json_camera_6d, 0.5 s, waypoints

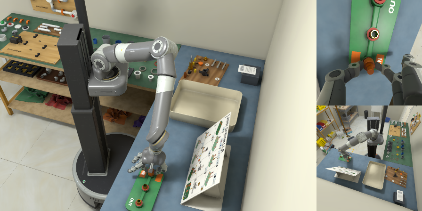R -35 324 1586, -12 68 72, -97 -24 7, 26, tips 0 -26 175, 30 102 174, 0 23 178, -30 98 176. Base. Camera 1413, 0 -70 -71
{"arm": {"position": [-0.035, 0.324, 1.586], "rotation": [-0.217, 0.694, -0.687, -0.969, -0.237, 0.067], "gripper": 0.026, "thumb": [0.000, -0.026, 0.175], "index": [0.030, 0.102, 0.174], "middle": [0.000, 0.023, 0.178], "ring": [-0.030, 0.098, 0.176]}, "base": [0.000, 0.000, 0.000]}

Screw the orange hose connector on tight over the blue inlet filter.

{"arm": {"position": [-0.035, 0.323, 1.586], "rotation": [-0.740, 0.480, -0.471, -0.668, -0.605, 0.433], "gripper": 0.011, "thumb": [0.000, -0.009, 0.169], "index": [0.030, 0.108, 0.170], "middle": [0.000, -0.003, 0.167], "ring": [-0.030, 0.097, 0.176]}, "base": [0.000, 0.000, 0.000]}
